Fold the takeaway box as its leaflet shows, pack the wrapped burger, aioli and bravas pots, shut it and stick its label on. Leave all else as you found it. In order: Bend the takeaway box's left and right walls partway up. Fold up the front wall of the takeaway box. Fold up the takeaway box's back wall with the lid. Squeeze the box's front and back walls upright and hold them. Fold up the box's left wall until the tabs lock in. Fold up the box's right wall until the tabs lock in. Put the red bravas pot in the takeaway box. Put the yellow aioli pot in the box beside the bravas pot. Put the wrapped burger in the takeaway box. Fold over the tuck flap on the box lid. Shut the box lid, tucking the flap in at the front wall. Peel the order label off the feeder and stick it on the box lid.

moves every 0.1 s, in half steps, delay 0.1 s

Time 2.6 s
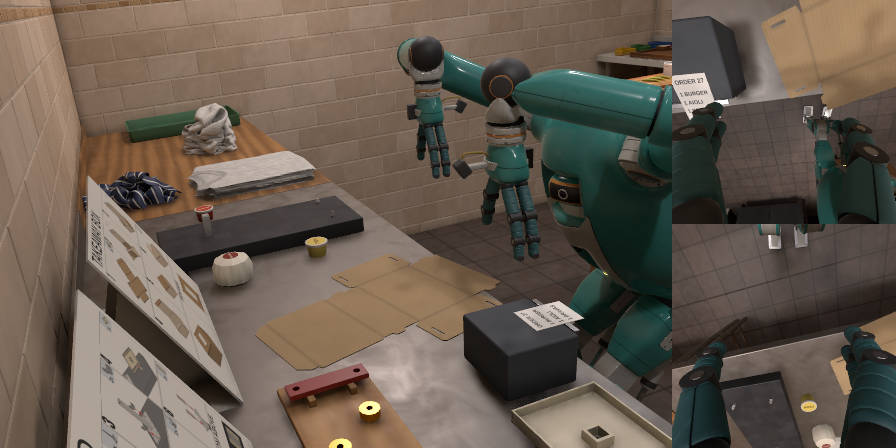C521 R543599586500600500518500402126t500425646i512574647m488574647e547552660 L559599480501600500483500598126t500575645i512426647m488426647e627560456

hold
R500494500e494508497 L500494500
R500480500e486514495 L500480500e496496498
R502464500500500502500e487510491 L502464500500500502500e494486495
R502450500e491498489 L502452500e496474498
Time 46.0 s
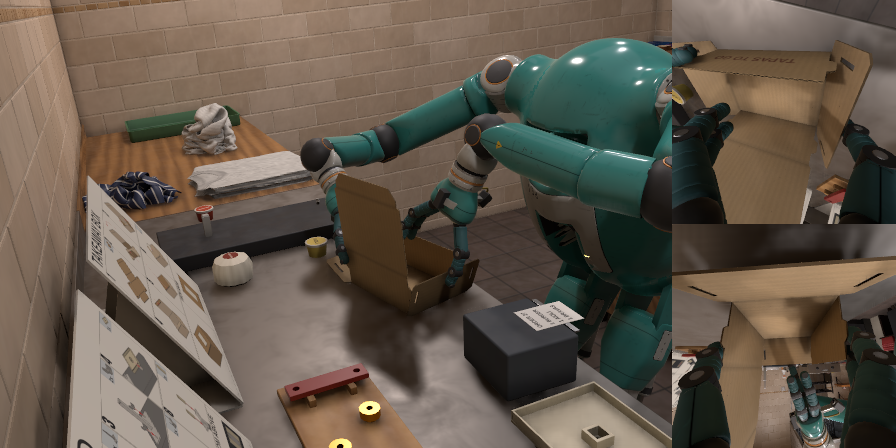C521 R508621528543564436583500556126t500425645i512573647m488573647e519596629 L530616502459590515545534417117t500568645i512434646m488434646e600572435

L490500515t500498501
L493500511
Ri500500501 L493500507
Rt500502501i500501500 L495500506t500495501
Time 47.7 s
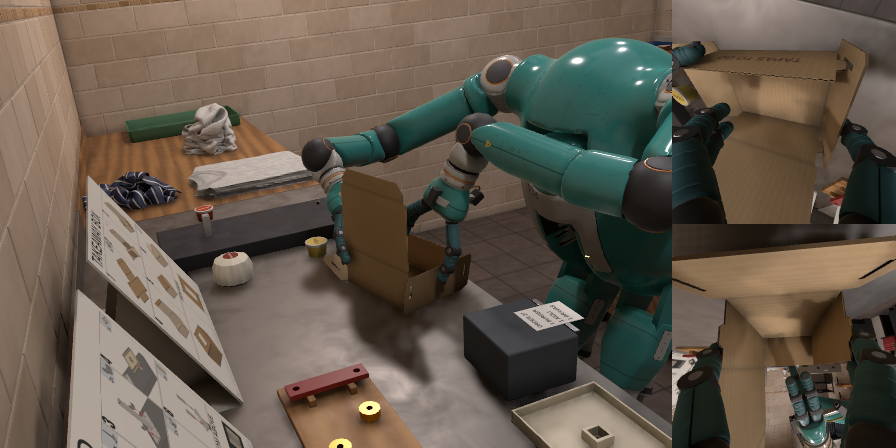C521 R508622529543564436583500556126t500427646i512575647m488574646e520597630 L528616506459590514545534417115t500566646i512434646m488434646e596573438

R500500498t500501501i500499500 L495502508
Rt500501501 L495504508
L495504506t500495502
hold
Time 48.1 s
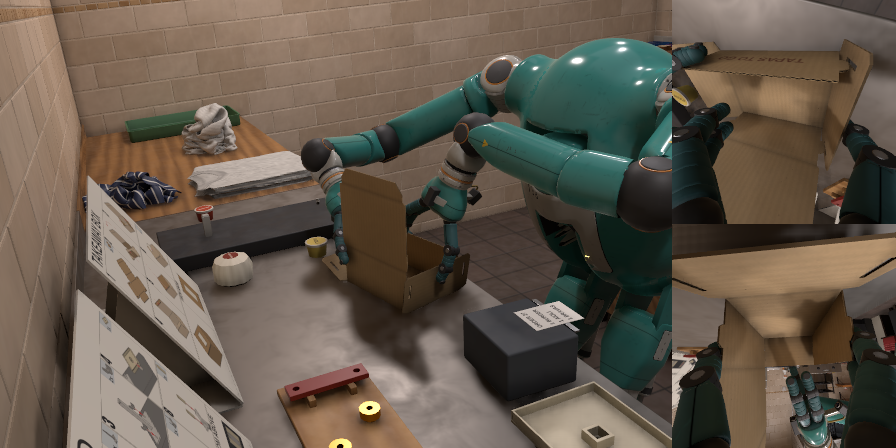C521 R507622529543564436583500556126t500424646i512574646m488574646e520597630 L527617507459590514545533417117t500568645i512434646m488434646e595573439

hold
Lt500493502
Rt500503501
Lt500492502
R504500496 L500504502
R504502496
L500506500t500492502
R506502499 L498506502t500492502
Ri500499501
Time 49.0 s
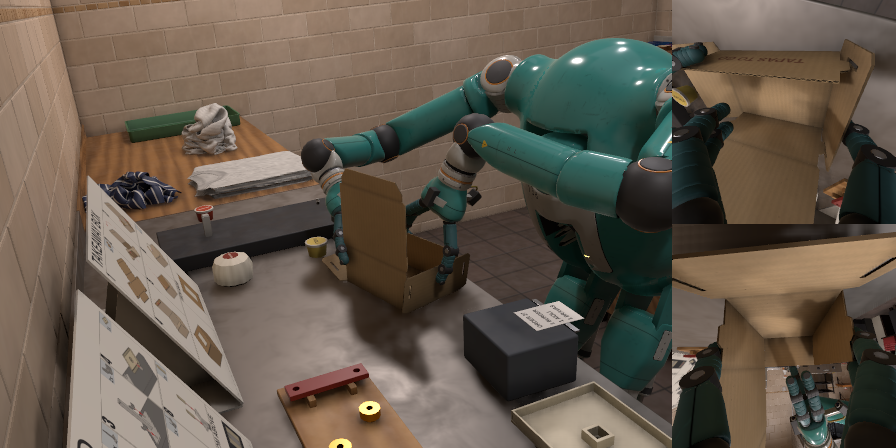C521 R507622529543564436583500555126t500425646i512574646m488574646e520597630 L527617507459590514545533417117t500568646i512434646m488434646e595573439

L498502504
Rt500503501 L497502506
Ri500499500 L495504508t500492501
L495504508
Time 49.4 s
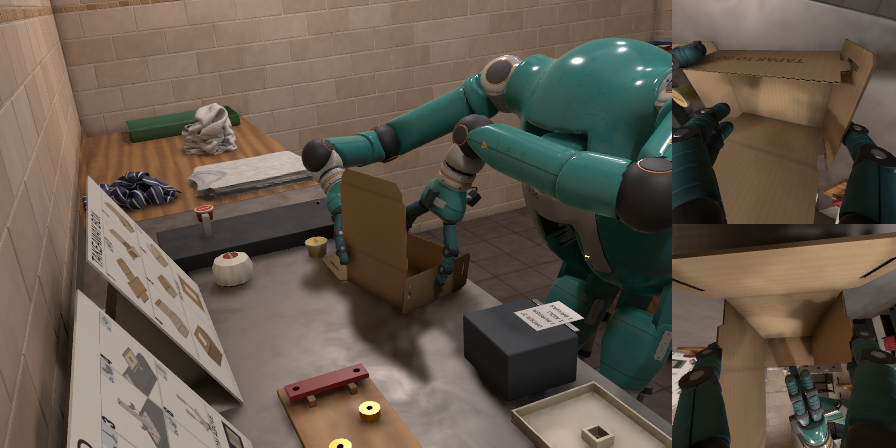C521 R508622529543564436583500555126t500424645i512575647m488574646e520597630 L527617507459590514545533417117t500568646i512434646m488434646e594574439

L493504509
hold
L495502510
R505500494 L495502508t500489503
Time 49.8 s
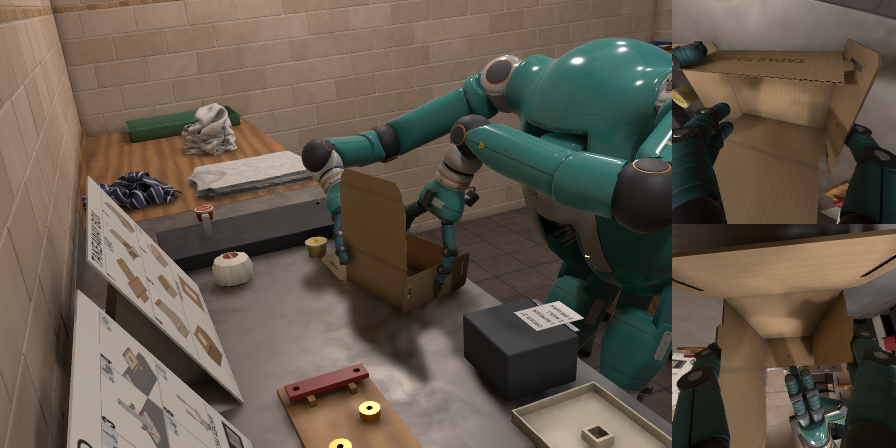C521 R508622529543564436583500555126t500425645i512574646m488574646e520597630 L526618508459590513546533417118t500569644i512434646m488434646e593574440

hold
Lt500488503
Rt500504502
L496504504t500487504
R502502498500498500500 L500506498500498500500
R500502498i500498501 L505510492496494498500t500486504
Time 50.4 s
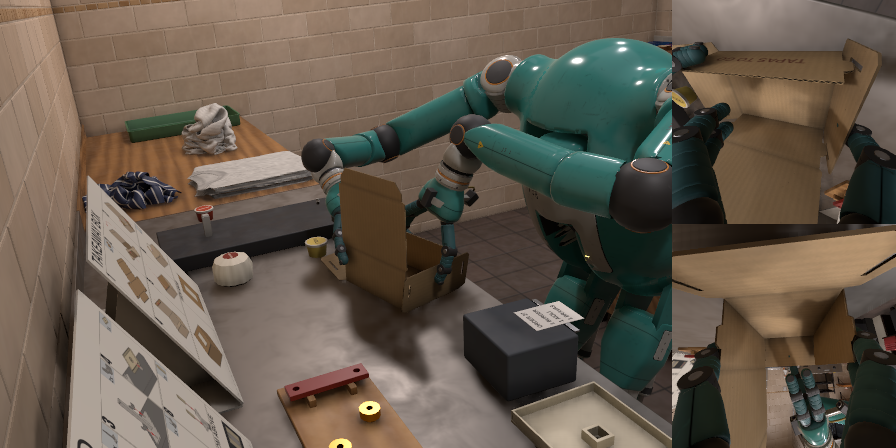C521 R507622529542564436584500555126t500424645i512575646m488574646e520597630 L526618508459590513546533417118t500569645i512434646m488434646e593574440

R498502498500500500500 L503518492485492489500
L499524494474490481500t500492502
R500502500 L497526494468488477500t500496500
R500502500m500500501 L497528490464488474500t500500499
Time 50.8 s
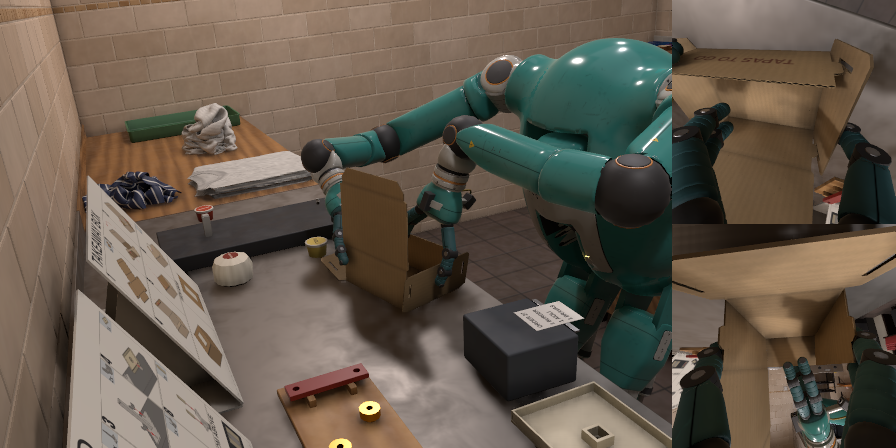C521 R507622529542564435584500555126t500426646i512575646m488574646e520597630 L527621506466594501553520417108t500558648i512434646m488434646e588572444

L499526486468488477500t500503499
Rt500501500 L499524488472490481500t500505499
L499520490479492486500t500506499
Rt500499500m500498501 L501514492485494490500t500506499
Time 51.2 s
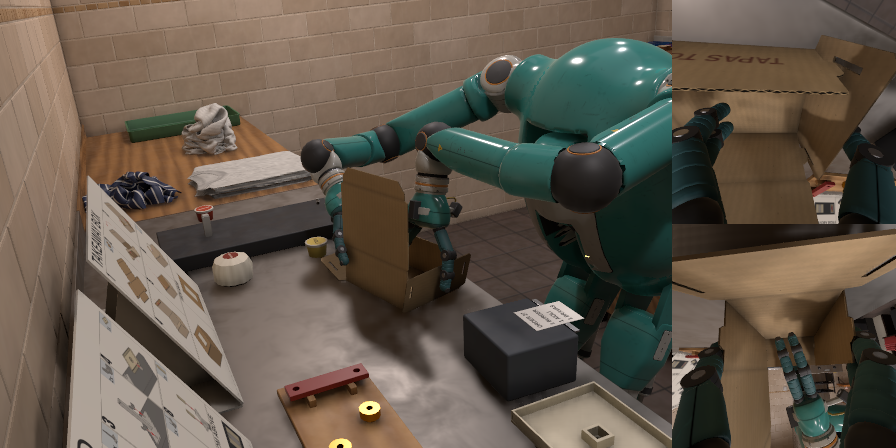C521 R507622529542564436584500555126t500427646i512574647m488575647e520597630 L527627503484596476561491421109t500560647i512434646m488434646e578571455

Rm500498500 L503510492489496493500t500505499e486488517
L503508494490498495500e489482513
R498500502500498500500m500498500 L500510496494498495500t500502499i500501501e493492507
R495500506t500501500
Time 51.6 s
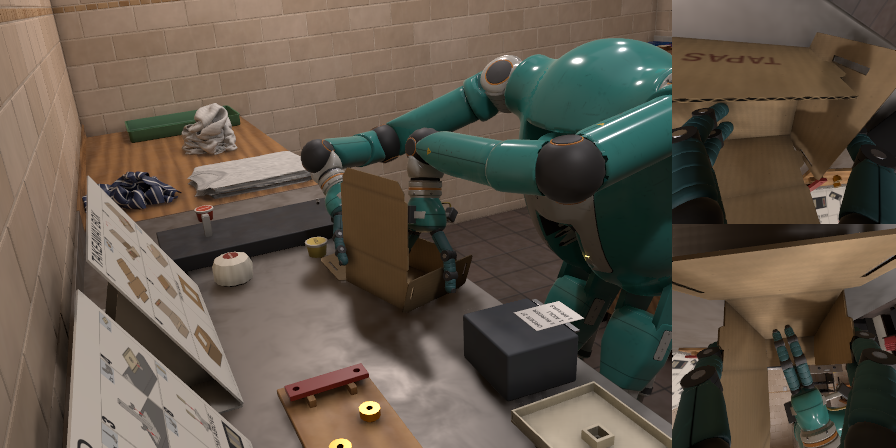C521 R507622529542564436584500555126t500425646i512574647m488574647e520597630 L527628502490594468562481424117t500567646i512432645m488434646e575568459

R495498508500496500500 Li500503502
R493496509 Li500503502
R493496509500496500500i500501500 Lt500499500i500504502
R495496508m500500501
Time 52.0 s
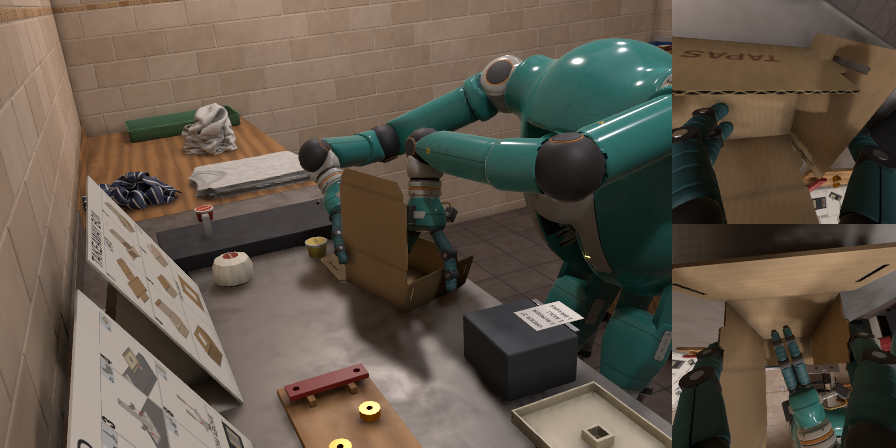C521 R506622531544564437582500557126t500425646i512573647m488573647e520597630 L527628502490594468562481424118t500568645i512432646m488434646e575568459

Rm500501500 Li500504502
hold
Rm500499500 Lt500500501i500504502
Li500505502
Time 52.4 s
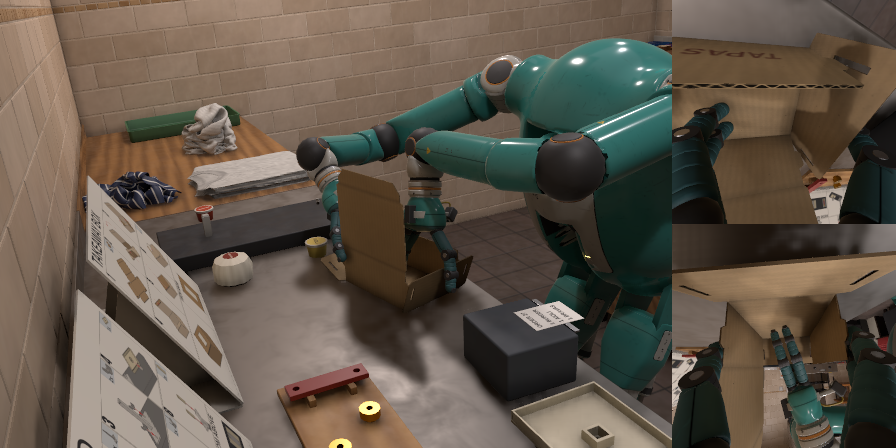C521 R506621532545564437582500558126t500425646i512574647m488575647e519596630 L527628502490594469562481424117t500567645i512433646m488434646e575568459

hold
Rt500499500
R500500500t500499500m500498500
R500498500t500501500
Li500506501
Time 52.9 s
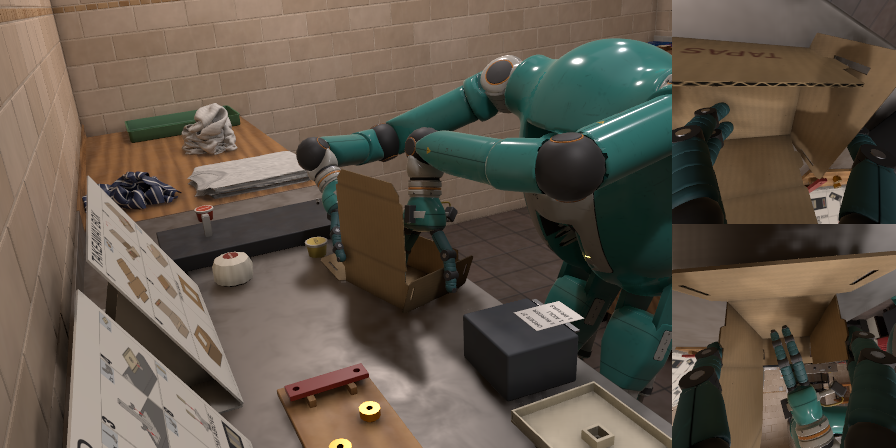C521 R506621532545564437582500558126t500424645i512574647m488574646e520596630 L527628502490594469562481424118t500568646i512433647m488434646e575568459

Lt500498500
Rm500500501
Rt500501501 Li500506502
hold
R498500500 L498512500i500507502
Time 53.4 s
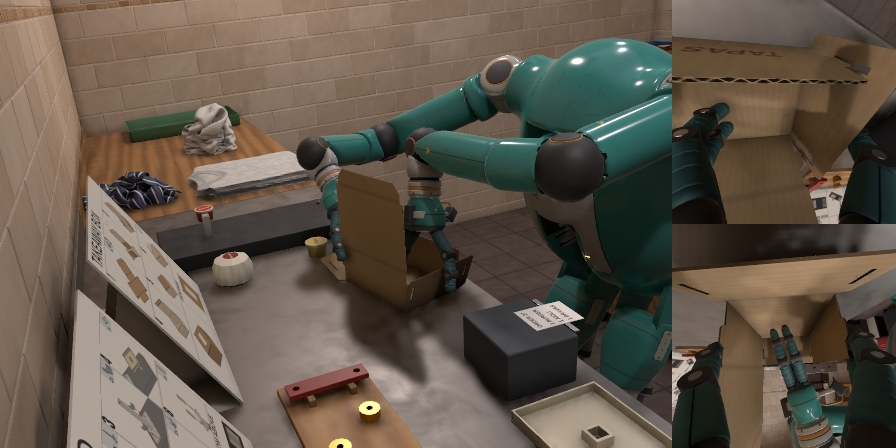C521 R506621532545564437582500558126t500424645i512574647m488575646e519596631 L527628502490594468562481424116t500567646i512433646m488434646e575568459

Rt500502501 L496514504
R498500500m500498501 L493514505i500506502
L493514507
L493516507
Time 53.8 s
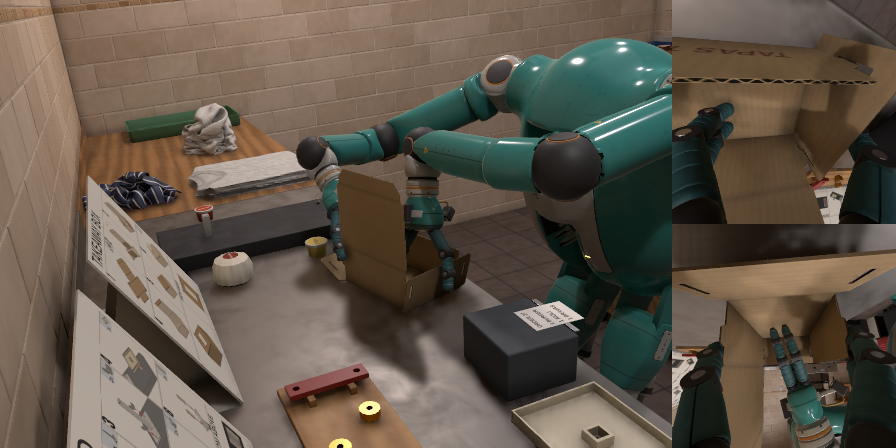C521 R506621532545564437582500558126t500425646i512574647m488575647e519596631 L526628503490594468562481424114t500567645i512439647m488434646e574568460

Rm500498501 L491516507i500499501
L491516509i500495500
L491516509i500491499
Rm500498500 L491516507t500500501i500487498
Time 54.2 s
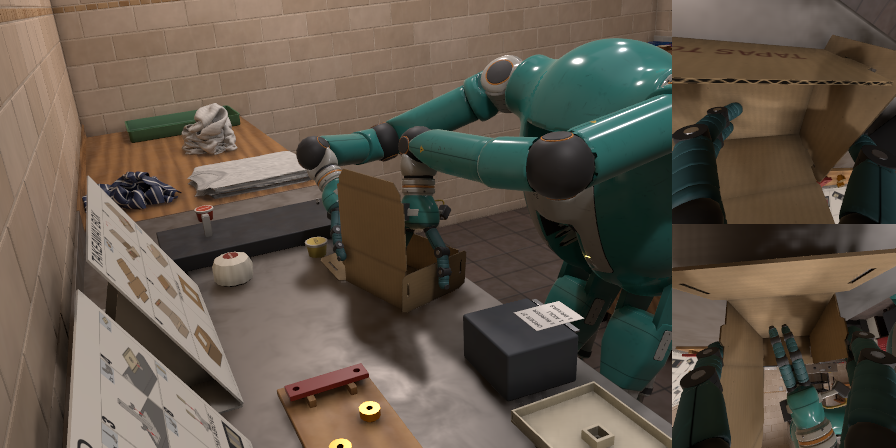C521 R506621532545564437582500558126t500425646i512574647m488574647e519596631 L525628505490594468562481424109t500567646i512447649m488434646e572568462

Rt500502500m500497500 L493516507t500501500i500483497
L493516509i500479497
L493516509t500499500i500477496
Rm500499501 L495516508i500476495
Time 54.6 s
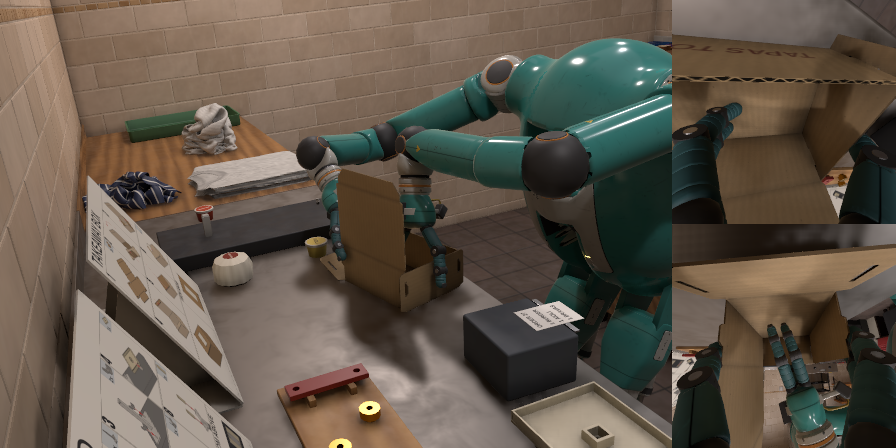C521 R506621532544564437582500558126t500425645i512574647m488573646e519596631 L523628507490594468563481424112t500568645i512445649m488434646e571568464

L497518506i500476494
Rt500501501m500500501 Li500477493
Li500476492
Li500476492
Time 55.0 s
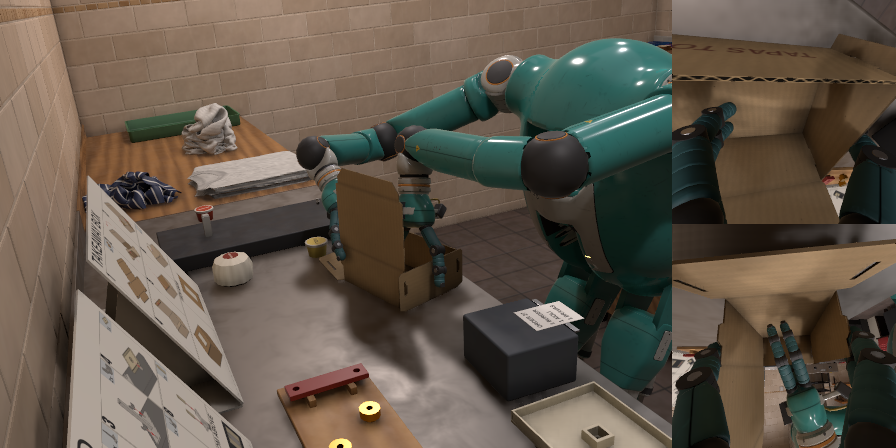C521 R506621532544564437582500557126t500424645i512574647m488574647e519596631 L523628507490594468563481424115t500568645i512438648m488434646e571569464

Lt500498500i500480493
Rt500499500i500501499m500501499
Rt500492495i500509495m500509495 Li500494497
Rt500483488i500519489m500519489 Li500499500
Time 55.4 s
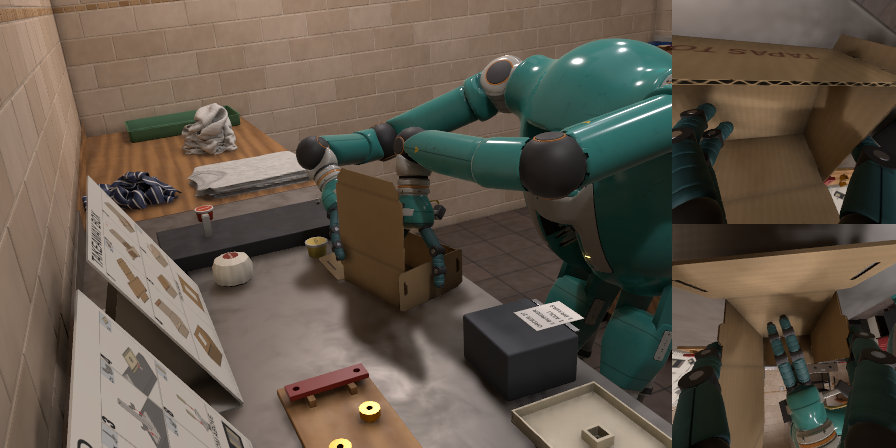C521 R506621532544564437582500557126t500423645i512575646m488575646e519596631 L523629507490594468563481425124t500568645i512420642m488434646e571569465

Rt500477483i500524485m500524485 Lt500498501i500503501
Rt500482485i500520486m500520486 L500510502i500508503
Rm500511491 Li500511505
Rt500496496 Lt500499501i500514506
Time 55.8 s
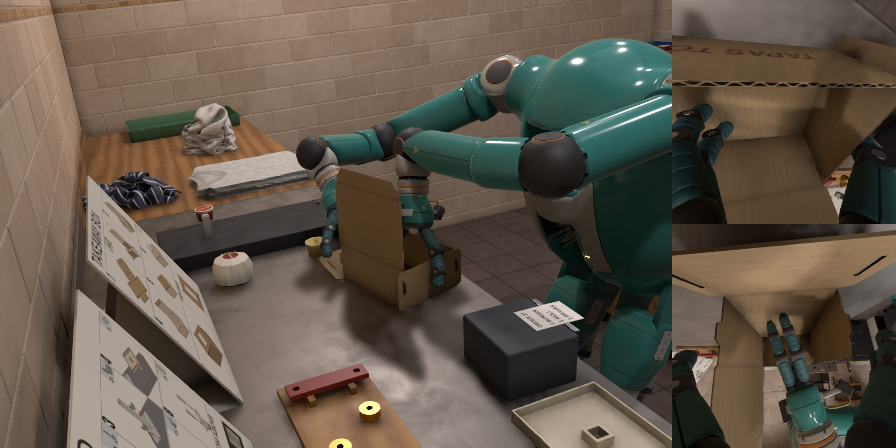C521 R506621532545564437582500558126t500400628i512600631m488600631e519596631 L523629508490594468563481424124t500567645i512418641m488434646e571569465

Li500517506
Li500520507
Li500522507
R499500508504502500500t500508508i500490506m500490506 L507506495498502498500i500524507
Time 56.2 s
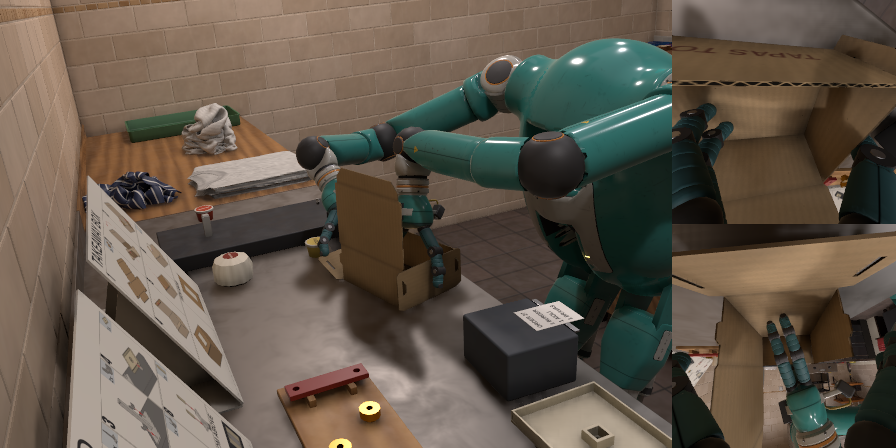C521 R506621532545564437582500558126t500398626i512602629m488601629e519596631 L522629508490594468563481424123t500568645i512422642m488434646e571569465

R498494522508508499500t500512510i500487508m500487508 L513498487504504502500i500524506
R507484533517518494500t500512510i500488508m500487509 L515488489511506509500i500521505
R523472536529530489500i500496502m500496503 L510474501523508516500t500500499i500510502
R533470535538540486500t500505504i500495504m500496503 L507468511532512521500i500494499
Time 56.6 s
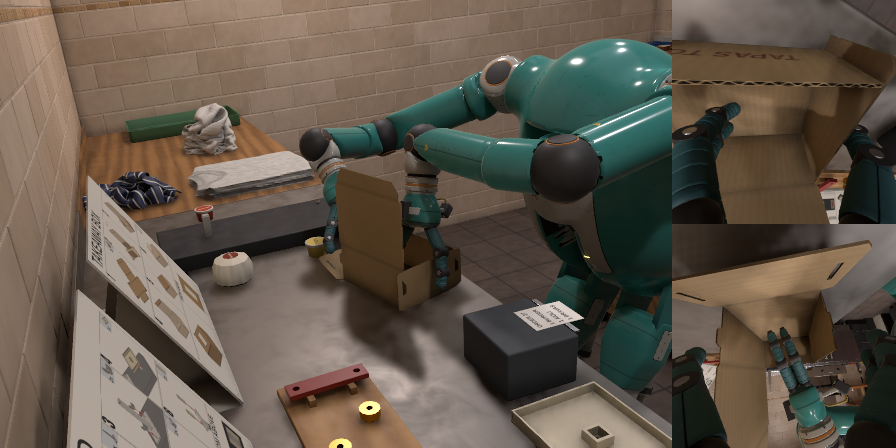C521 R507618537541569440587492549126t500409636i512590637m488589637e520594635 L524627507483596476561490421109t500566646i512446649m488434646e574569460

R533482535542544482500t500506503i500493504m500494503 L509466511538514526500t500501500i500488498
R522498540540542482500t500501501i500497502m500498501 L511468507538514526500t500501500i500489498
R505506549536536485500e501462528 L514472503534512523500
R493516548527528489500e504470524 L512480503525508516500
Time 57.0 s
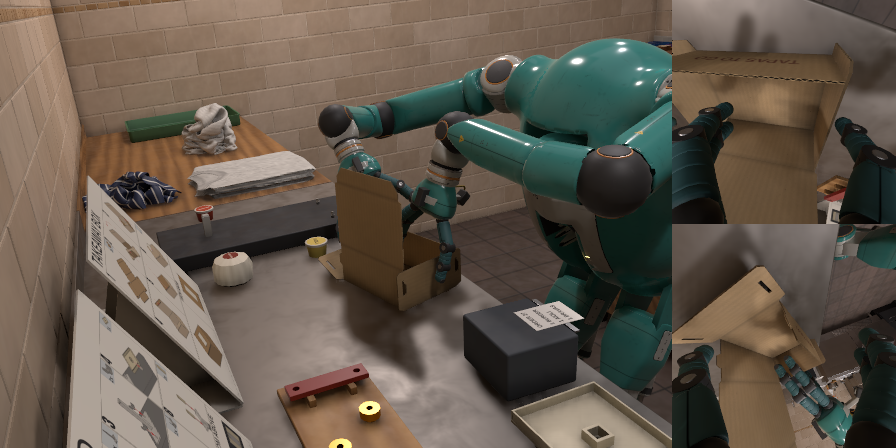C521 R512616546532581450595472515126t500414639i512585640m488585640e519585642 L526619509464593503552522417115t500567646i512436647m488434646e585570447

R492526539521520492500 L506488503515506510500i500499499
R496538524517516494500 L502494502508504505500
R501544510513514495500
R507536495508508497500
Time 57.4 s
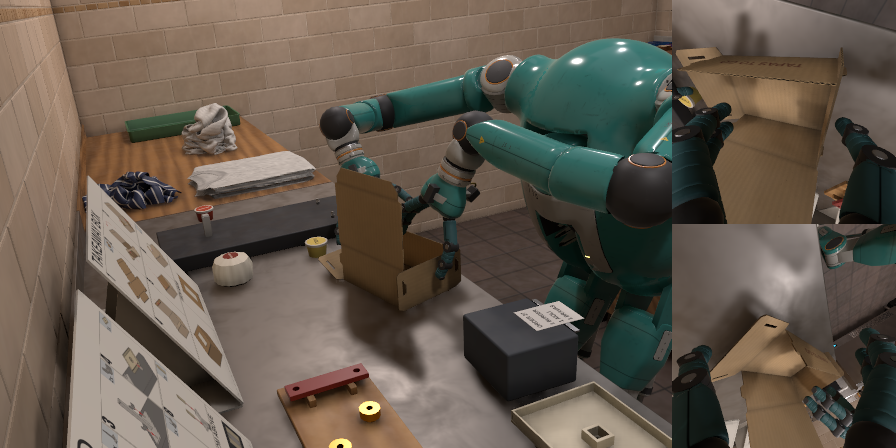C521 R511622553530586458594466496126t500412638i512586639m488586639e520581647 L527616510458590514547534418116t500567645i512435647m488434646e592572440

R514522481504504498500
R519506472
R523490468
R521478470
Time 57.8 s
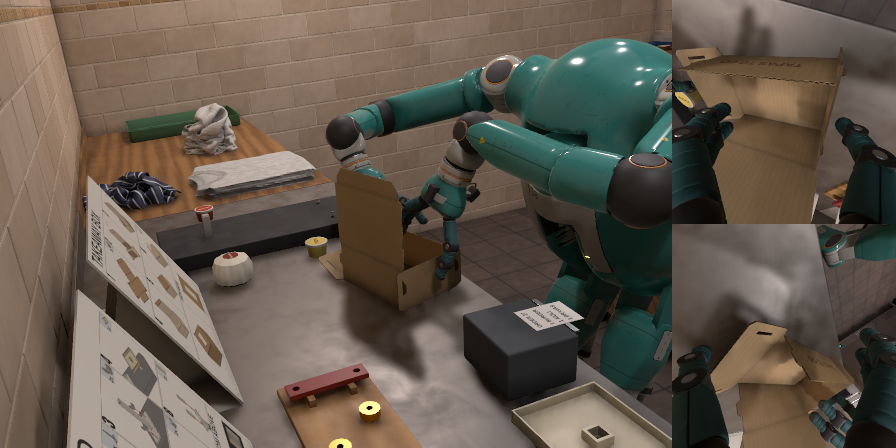C521 R514625549529587460593465492126t500412638i512586639m488586639e520584644 L527616510458590514547534418116t500567645i512434646m488434646e592572440

R518474476
R514474479
R516476479t500501500
R518480476
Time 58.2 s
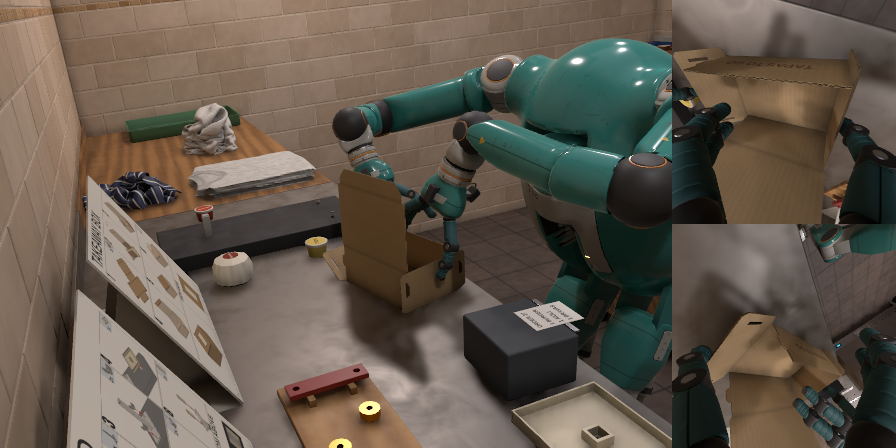C521 R518620544529587460593465492126t500412638i512586639m488586639e518583639 L527617510458590514547534418117t500568645i512434646m488434646e592572440

R518484476
R516488475
R516494477t500502501
R516498479 Lt500498501
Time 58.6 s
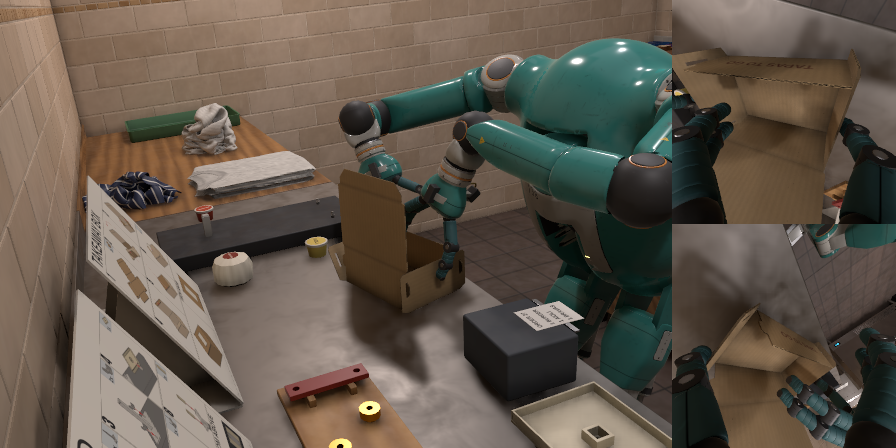C521 R522617539529587460593465492126t500412638i512586639m488586639e516582635 L527617510458590514547534418117t500568645i512434646m488434646e592572440

R512498481
R511500485
R509500487
R507500491
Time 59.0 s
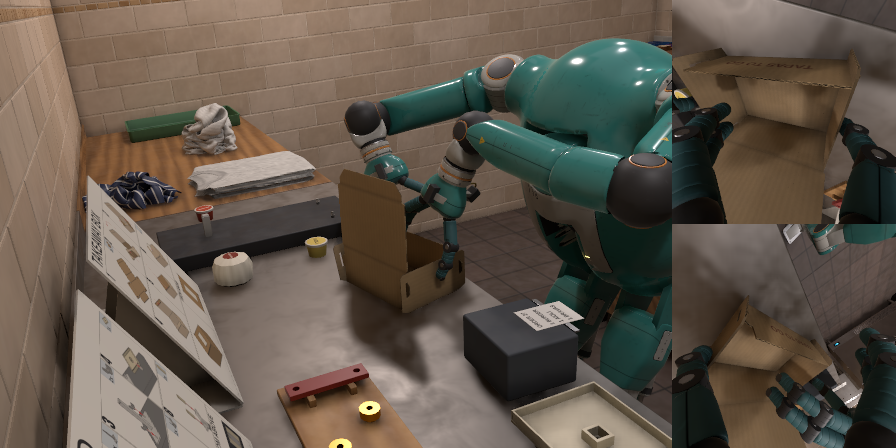C521 R524616535529587460593465492126t500413638i512586639m488586639e515583631 L527617510458590513547534418117t500568646i512434646m488434646e592572440

Lt500498500
hold
hold
R502502498 L498500502
R502502496 L498502504t500498501
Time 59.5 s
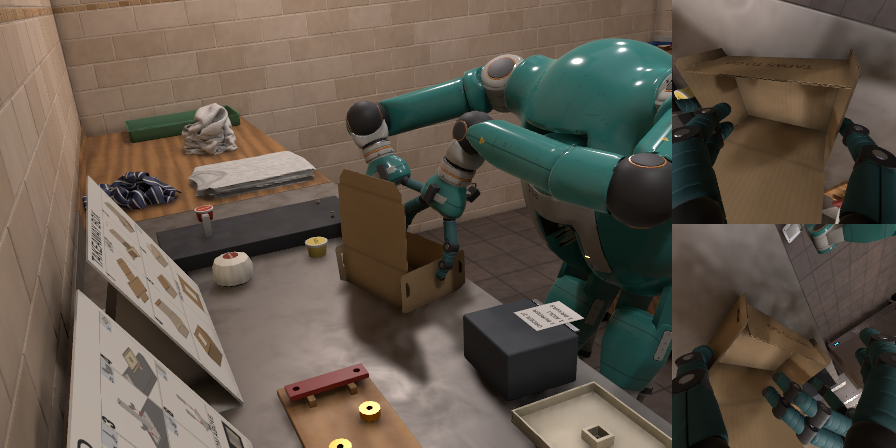C521 R525616534529587460593465492126t500413638i512586639m488586639e515583630 L527617510459590514547534418116t500568645i512434646m488434646e592572440

R503502494 L495502506t500497501
R502502496
Rt500501501 L498500504
R502502498
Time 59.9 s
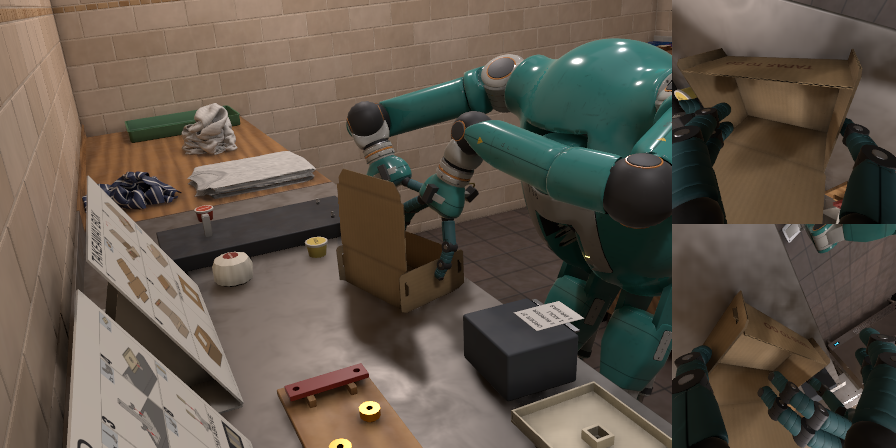C521 R525616533529587460593465492126t500413638i512586639m488586639e515583630 L527617511459590513547534418117t500568645i512434646m488434646e592572441

hold
hold
R491494511t500502501i500496503m500496503 L509494489t500496501
R481482526t500501501i500488507m500488507 L516484475
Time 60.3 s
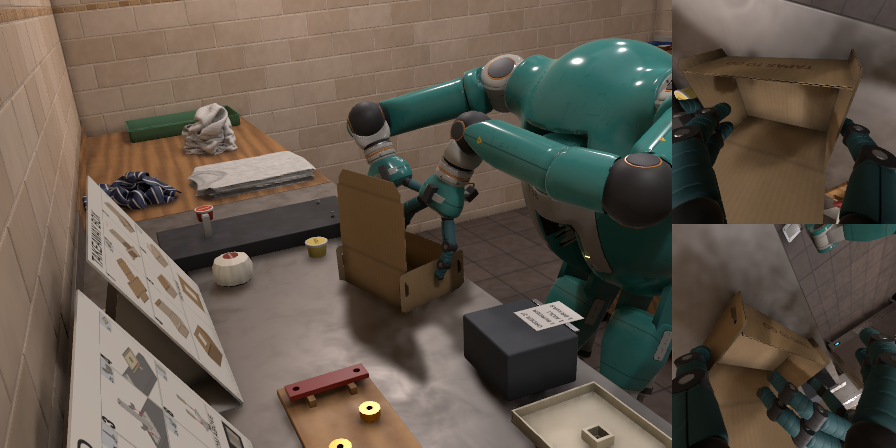C521 R526616534529587460593465492126t500412637i512586639m488586639e515583629 L527617511459590513547534418117t500568645i512434646m488434646e591572441

R477462532i500488507m500488507 L521466470t500498500
R477446532500502500500i500488505m500488505 L523450472t500501500e526460478
R468450543502512502500i500489502m500489502 L530446461497498494500t500502499
R456466560506524503500i500488501m500488501e515460558 L539450446491496487500
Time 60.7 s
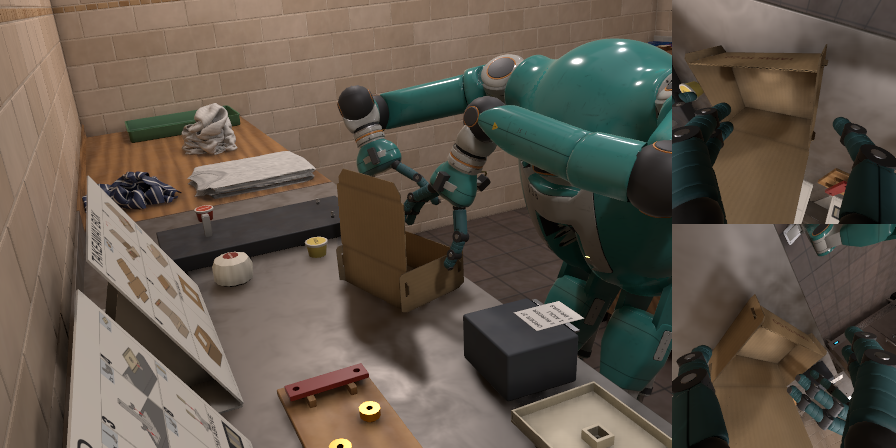C521 R520608540528587459593465491126t500412638i512572647m488572646e515579634 L532608504459590513547534418114t500565646i512434646m488434646e597568437

R444484581508536505500i500489500m500488500e527458577 L553462429484492480500t500502500
R435494594509544507500i500490499m500489499e538458588 L564472418480492474500t500501500
R428498602509548507500i500490499m500489499 L564480418481492472500
R426498603509550507500i500489500m500489500 L560482423480492474500
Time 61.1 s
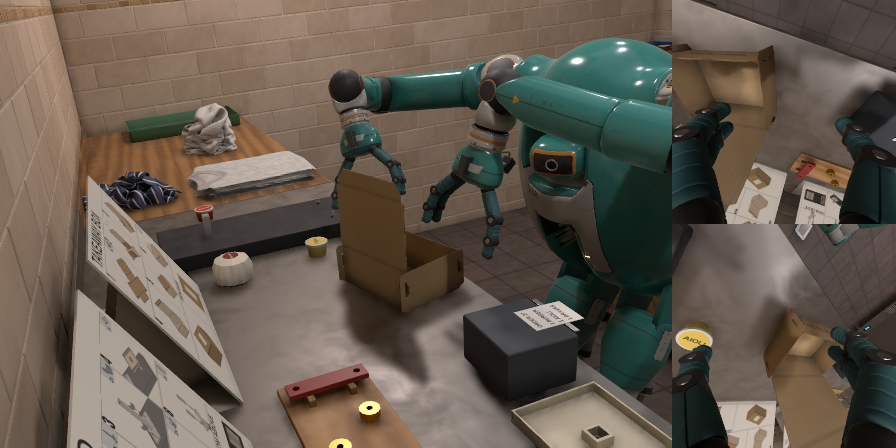C521 R507605558513590458588470463126t500413638i512557647m488557647e520570650 L544601489472596501555517418116t500567645i512434646m488434646e605558432

R428500602511550507500i500488500m500489500 L546486438484494480500
R428500602511550507500t500524510i500494501m500494501 L532490455487496485500
R426500601511550507500t500517507i500498500m500497500 L518496476
R426500601509550509500t500520504i500498500m500498500
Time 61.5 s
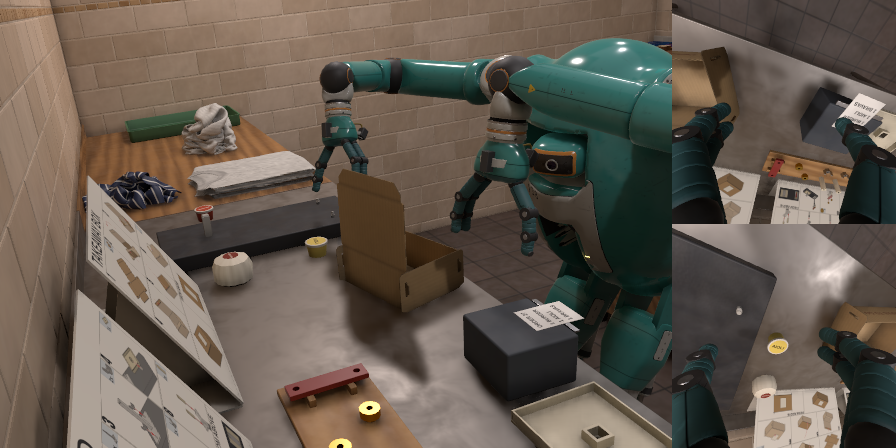C521 R490605580494593464569478431105t500424644i512546647m488546647e530561664 L553598476485598490559501419116t500567645i512434646m488434646e612553429

R426500601509550509500t500514500
R426500601511550507500t500514500
R426500599511550507500t500514500
R426500599511550509500t500514500
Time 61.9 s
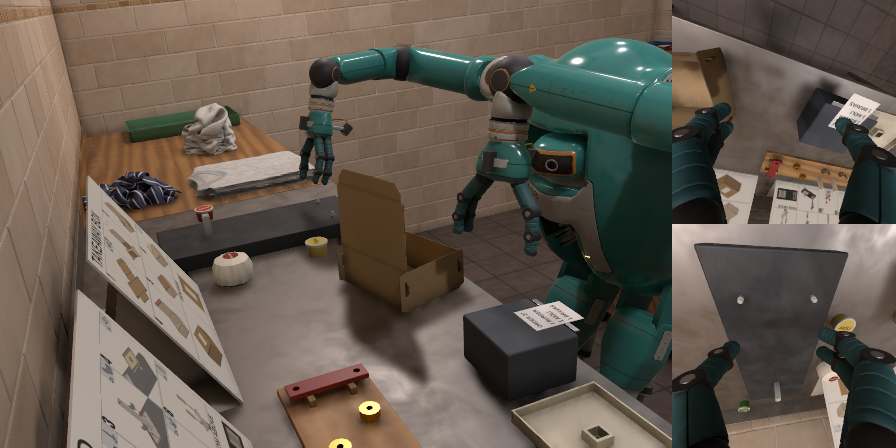C521 R474605602478595476540487409084t500443646i512545647m488544647e537554671 L554598476486598490559500419116t500567645i512434646m488434646e613552429

R426500599511550509500t500512500i500490499m500490499e506488503
R428500600509550507500t500501500i500499500m500499500
R426500599509550507500t500499500m500501500
R428508596509546507500t500500499m500505500
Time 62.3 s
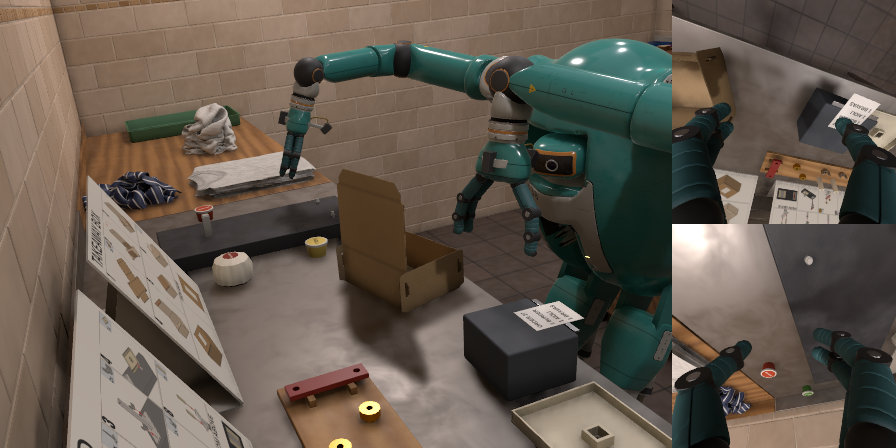C521 R457604624467594494504495400070t500454646i512541647m488540646e538552671 L554598476486598490559500419116t500567645i512434646m488434646e613552429

R438526582509534507500t500502500
R449544567506520505500m500501500
R463550547504510502500
R477544532
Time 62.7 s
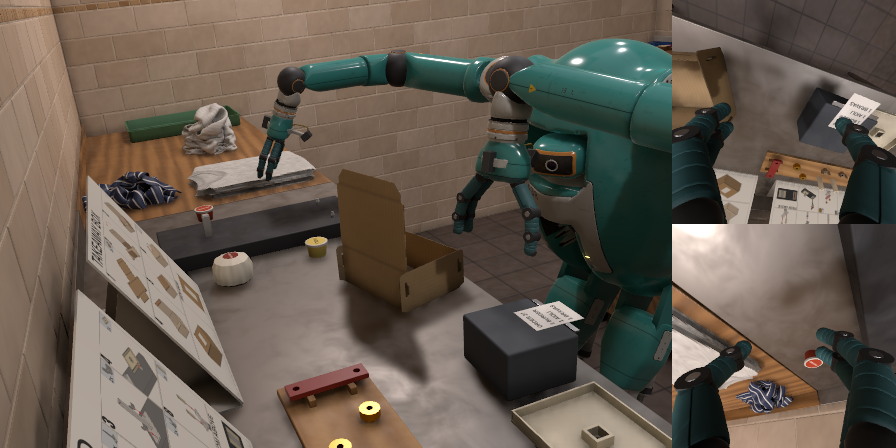C521 R445611641464593506483499402072t500455646i512543647m488544646e534557669 L554598476486598490559500419116t500567645i512434646m488434646e613552429

R489526515
hold
hold
R500500500
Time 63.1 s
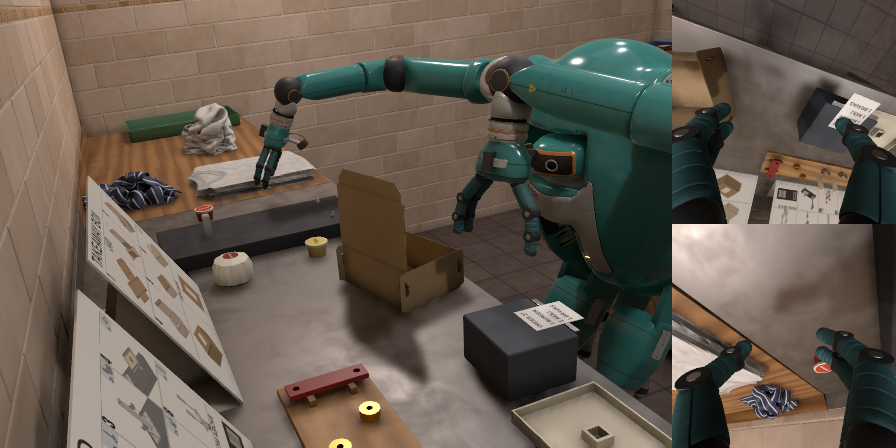C521 R442616644463593507482500402072t500455646i512543647m488544646e533560668 L554598476486598490559500419116t500567645i512434646m488434646e613552429

hold
B501496504
B502489512
B504481520
B505474526
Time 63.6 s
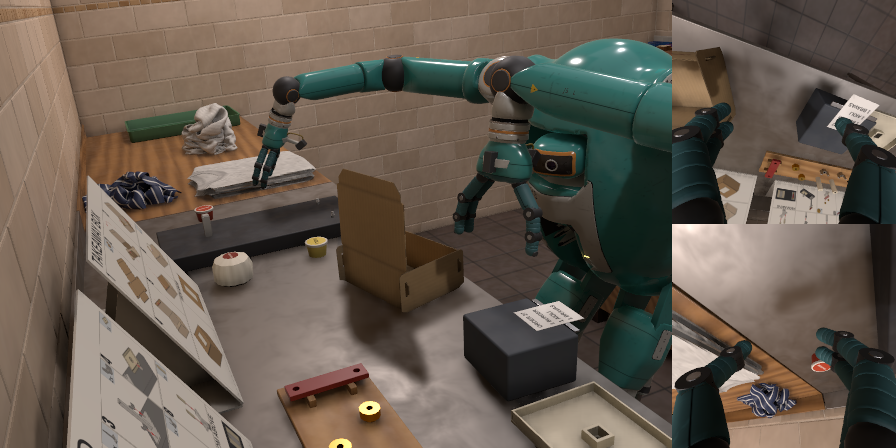C521 R440615642463593507483500401072t500455646i512543647m488544646e531560668 L554598476486598490560501420116t500567645i512434646m488434646e613552430

B506470530
B507468533
B507469533
B506471531
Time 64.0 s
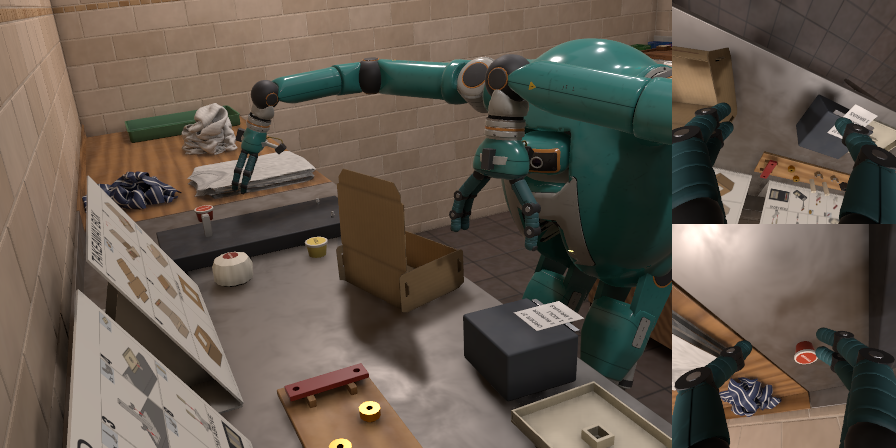C521 R426616636463593503492500400072t500455646i512543647m488544646e514560669 L554598480487598488567500426116t500567645i512434646m488434646e617552439

B505475527
B504480521
B502488513
hold
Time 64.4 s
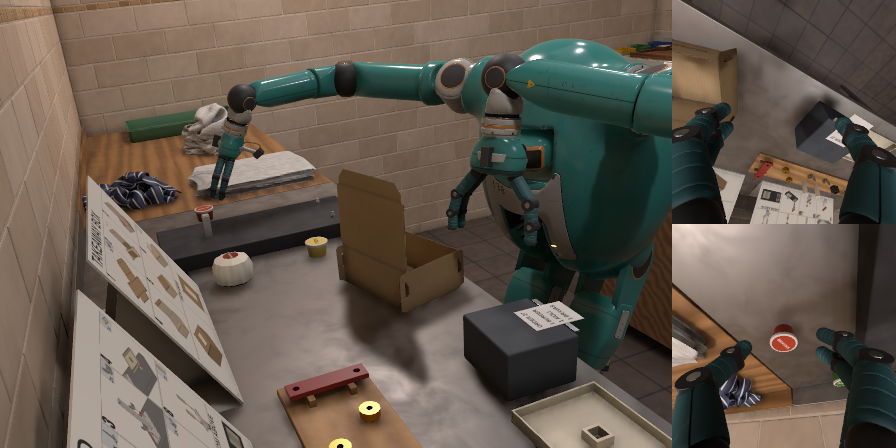C521 R414616628463593500500500400072t500455646i512543647m488544646e499560668 L554598484488598487573500432116t500567645i512434646m488434646e621552447

hold
hold
hold
hold
